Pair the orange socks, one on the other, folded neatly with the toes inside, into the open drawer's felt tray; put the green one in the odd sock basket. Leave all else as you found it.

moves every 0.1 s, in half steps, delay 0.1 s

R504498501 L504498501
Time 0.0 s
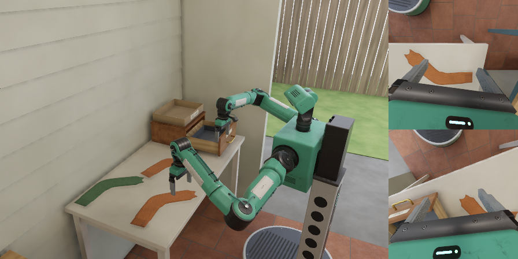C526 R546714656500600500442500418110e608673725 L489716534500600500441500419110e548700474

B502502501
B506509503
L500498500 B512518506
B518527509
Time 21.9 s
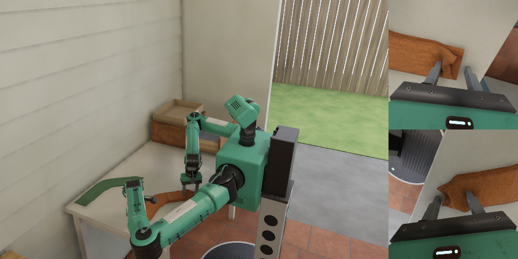C526 R498767588494600499403494476059e505698680 L437767533502600506466506406053e463706441

R473508494499502506460 L511508525506500499460
R475508495499502506460 L511508527504500499460
R492508500499500504490 L507506516502500498471
R498508502500500502492
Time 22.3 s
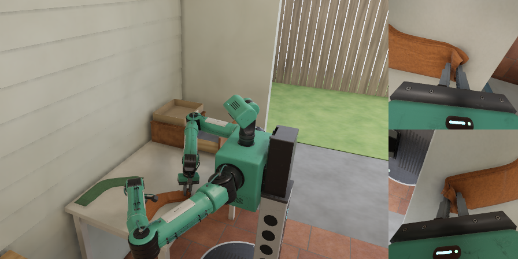C526 R493766587491600498403491476007e504698679 L438767537502600508466508406006e461707443

L504508503
R502508500
R502506500 L504504503
R496496499500500498500 L504502503
R485484495501496496500 L504500503
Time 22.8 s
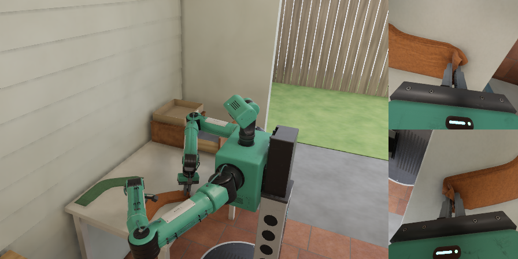C526 R493766586490600498403490476007e505697679 L438767537503600509466509406006e461707443

R473470492501492494495 L504498503
R465454491502490492500
R461448490502488492500
R458450487501488494500
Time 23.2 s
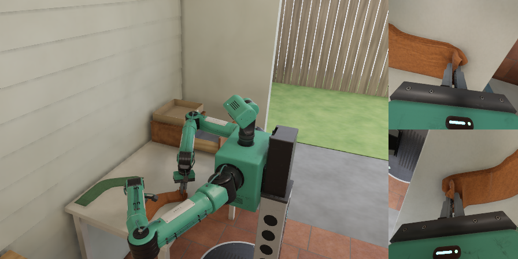C526 R487760585495600499404495471005e503694677 L438767538503600508466509406006e461707443

R454462484503486495500
R453484482503484496500
R453506478500484498500
R457524479500484500500
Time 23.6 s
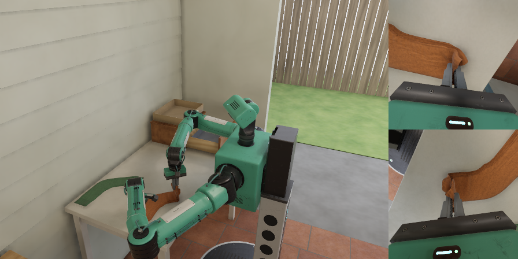C526 R477753581500600500408500461005e500690671 L438767538503600508466509406006e461707443

R465530481500486500500
R473526484500488502500
R484516490500492502500
R495506497
